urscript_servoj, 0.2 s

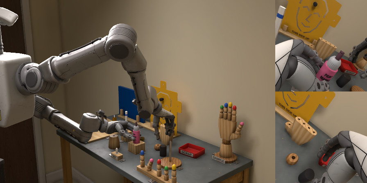R joints -15 119 -40 118 0 -19 125, 438 -593 924, 0 0 -100, 94 -35 0, 51, tips 13 17 134, 25 84 136, 7 84 135, -11 43 70. L joints 54 -13 -91 71 -22 -44 160, 423 -455 893, -7 -90 -42, -100 8 0, 24, tips 15 -30 134, 24 -70 135, 7 -70 135, -11 -47 60. Torso joints 734. Base. Camera -908 -1233 1521, 84 48 -25, 49 -87 -2
servoj([-0.2611, 2.0716, -0.6902, 2.0564, 0.0033, -0.3258, 2.1756]) # right
rq_move(130) # right
set_thumb([0.013, 0.017, 0.134]) # right
set_index([0.025, 0.084, 0.136]) # right
set_middle([0.007, 0.084, 0.135]) # right
set_ring([-0.011, 0.043, 0.070]) # right
servoj([0.9378, -0.2235, -1.5885, 1.2445, -0.3785, -0.7699, 2.7932]) # left
rq_move(195) # left
set_thumb([0.015, -0.030, 0.134]) # left
set_index([0.024, -0.070, 0.135]) # left
set_middle([0.007, -0.070, 0.135]) # left
set_ring([-0.011, -0.047, 0.060]) # left
set_torso([0.734])
set_base([0.000, 0.000, 0.0000])

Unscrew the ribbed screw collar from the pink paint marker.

servoj([-0.1023, 2.2196, -0.8336, 2.1068, -0.0388, -0.2368, 2.2906]) # right
rq_move(129) # right
servoj([0.9380, -0.2248, -1.5887, 1.2439, -0.3762, -0.7703, 2.7926]) # left
rq_move(231) # left
set_thumb([0.019, -0.075, 0.112]) # left
set_index([0.022, -0.045, 0.126]) # left
set_middle([0.006, -0.048, 0.125]) # left
set_base([0.000, 0.000, 0.0003])
